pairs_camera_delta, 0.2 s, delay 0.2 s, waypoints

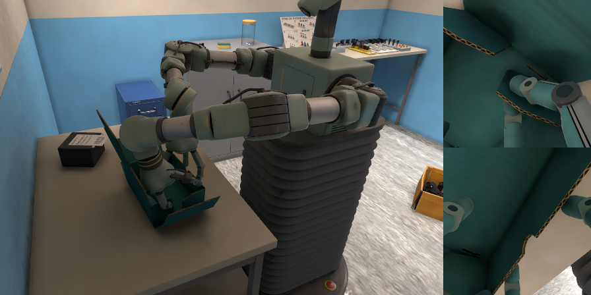R -115 76 941, -2 87 50, 87 -23 44, 91, tips 0 -54 147, 47 27 147, -49 20 146. L -142 154 832, 18 79 59, 14 58 -81, 60, tips 0 1 144, 87 -50 137, -8 -10 141. Base. Camera 602, 3 -87 -50

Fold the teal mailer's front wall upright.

R: position x=-14 y=+6 z=-14 rotation rx=+0.0 ry=+0.7 rz=+0.7 grip=+2 index index_x=+0 index_y=+0 index_z=+0 middle middle_x=-3 middle_y=+0 middle_z=+0 | L: position x=+2 y=+4 z=+4 rotation rx=+0.5 ry=+0.7 rz=-0.7 grip=+3 thumb thumb_x=+0 thumb_y=-14 thumb_z=-9 index index_x=+1 index_y=+0 index_z=-1 middle middle_x=+12 middle_y=+12 middle_z=-9 | base forward=+0 left=+0 turn_left=+0.0
